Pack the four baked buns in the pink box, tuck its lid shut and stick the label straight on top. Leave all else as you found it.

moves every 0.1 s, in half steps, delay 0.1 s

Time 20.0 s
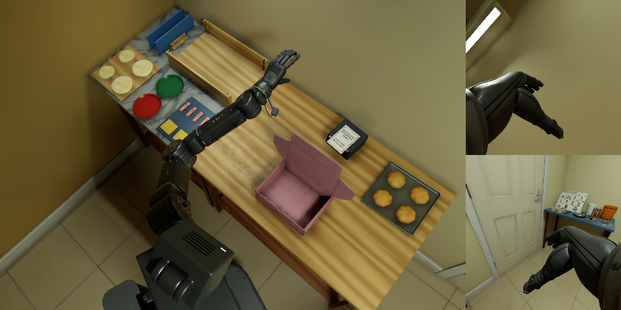C565 R631799192534578552592485464080t513490603i518589604m503590605r489590602l476588586e520775169 L536745449567541562474591468081t513510603i518411604m503410605r489410602l476412586e437775385

R496498498
B500500502
B500498507
B500496516
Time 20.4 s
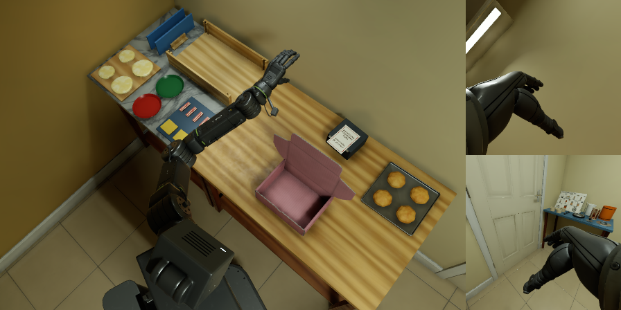C565 R631799192534578552592484464080t513490603i518589604m503590605r489590602l476588586e520776169 L535745450566541563474591468081t513510603i518411604m503410605r489410602l476412586e437775384

B500494525
B501492533
B501490540
B501488548
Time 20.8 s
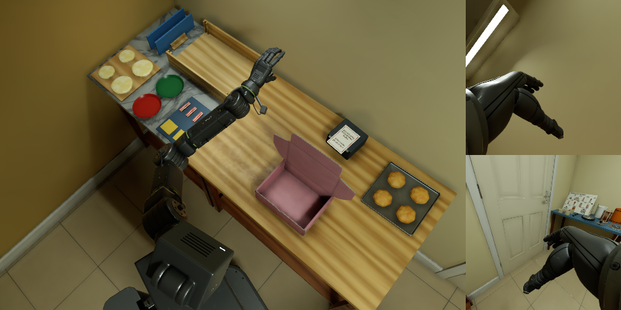C565 R638799205530578554594484471080t513490603i518589604m503590605r489590602l476588586e528776172 L521745453561541568477591466081t513510603i518411604m503410605r489410602l476412586e430775381

B501487555
B501485561
B502484567
B502483572
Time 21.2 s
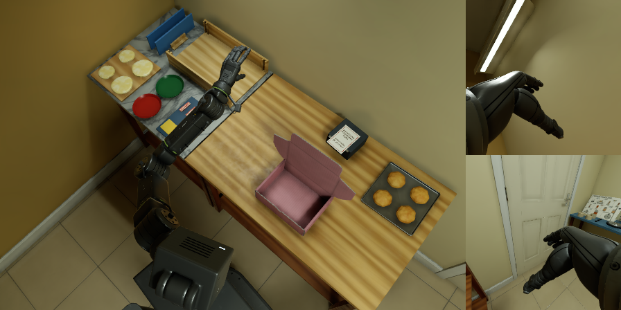C565 R649799232520579559598484487080t513490603i518589604m503590605r489590602l476588586e545776181 L492745457549541577483591462081t513510603i518411604m503410605r489410602l476412586e415775372

L498500499 B502482576
B502481579
B502480581
B502480583
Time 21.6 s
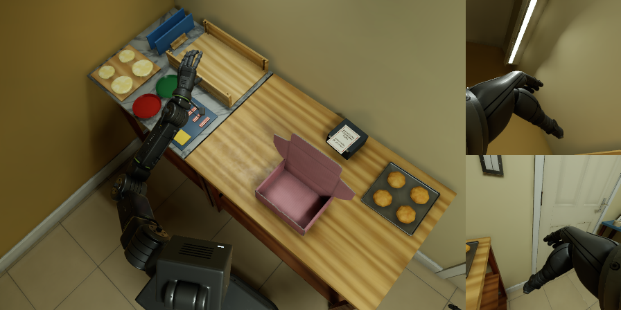C565 R656799272506579562598484510080t513490603i518589604m503590605r489590602l476588586e566776197 L452745455530541586492591460081t513510603i518411604m503410605r489410602l476412586e397775354

B502480584
B503480584
B503480583
B502480581
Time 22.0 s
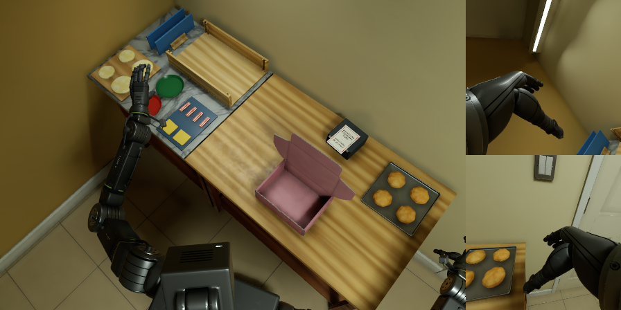C565 R654799315491579561593484534080t513490603i518589604m503590605r489590602l476588586e584776221 L410745442507541591502591459081t513510603i518411604m503410605r489410602l476412586e382775331

B502481578
B502482574
B502483570
B501484565
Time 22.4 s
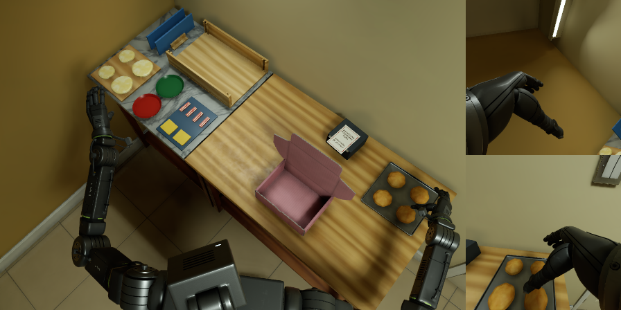C565 R642799353477579558582484554080t513490603i518589604m503590605r489590602l476588586e596776246 L376745422487541590512591461081t513510603i518411604m503410605r489410602l476412586e373775306

B501486559
B501488552
B501489545
B501491538
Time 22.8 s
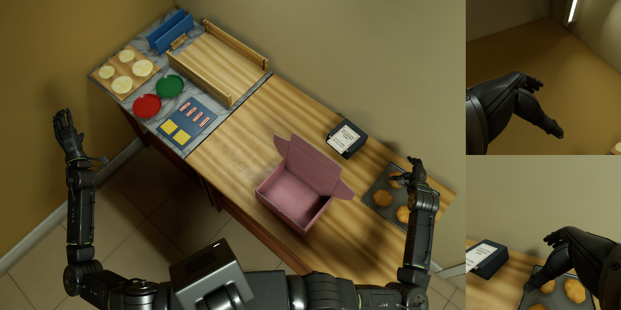C565 R627799380468579553572484568080t513490603i518589604m503590605r489590602l476588586e601776267 L354745402471541587518591463081t513510603i518411604m503410605r489410602l476412586e371775286

B501493530
B500495521
B500496513
hold
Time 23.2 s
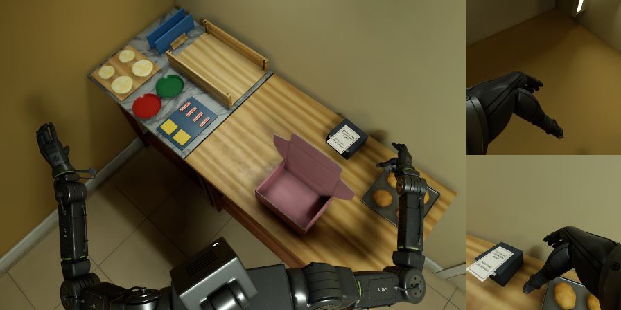C565 R619799391463579550566484573080t513490603i518589604m503590605r489590602l476588586e602776279 L344745391464541584521591465081t513510603i518411604m503410605r489410602l476412586e371775276

hold
hold
hold
hold
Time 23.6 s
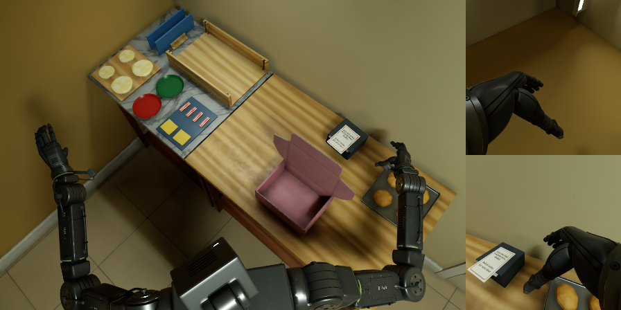C565 R619799392463579550566484574080t513490603i518589604m503590605r489590602l476588586e602776280 L344745390464541584521591465081t513510603i518411604m503410605r489410602l476412586e371775275

hold
R516518490502508501500t500503501i500497501m500497500r500497500l500498501
R534540481503518504500t500505501m500499500r500496500l500497502
R555566469505530504500t500515503i500492502m500496500l500498501
R570584461505538507500t500503501i500499500m500499500
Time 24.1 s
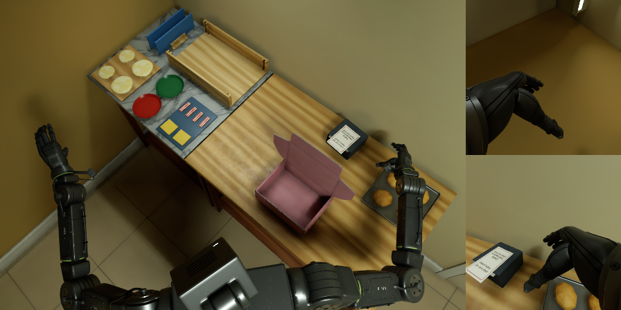C565 R621801391465578552569484571080t513492604i518587605m503588605r490587602l476586587e601777279 L344745390464541584521591465081t513510603i518411604m503410605r489410602l476412586e371775275

R579594456507542508500t500497500m500498500
R582598455507542508500
R572586462506538505500i500501500
R556570467505532504500
